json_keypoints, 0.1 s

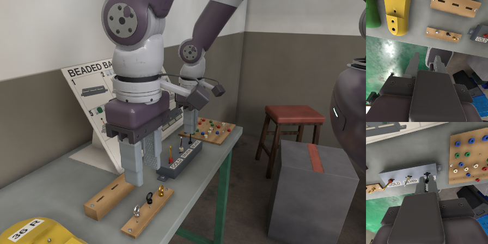R 490 -64 79, 0 0 -100, 0 -100 0, 11. L 416 269 159, 1 0 -100, 0 -100 0, 40. Base. Camera 206 540 389, 42 -82 -40, -89 -46 1
{"right": {"points": [489.2, -63.4, 199.0, 489.6, -48.1, 79.0, 489.6, -79.0, 79.0]}, "left": {"points": [414.8, 269.1, 278.9, 416.1, 239.4, 158.9, 416.1, 299.3, 159.0]}, "base": [0.0, 0.0, 0.000]}

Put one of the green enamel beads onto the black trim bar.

{"right": {"points": [489.1, -64.1, 187.1, 489.7, -53.9, 67.1, 489.7, -74.3, 67.1]}, "left": {"points": [415.0, 269.1, 278.8, 416.3, 239.4, 158.8, 416.3, 299.3, 158.9]}}
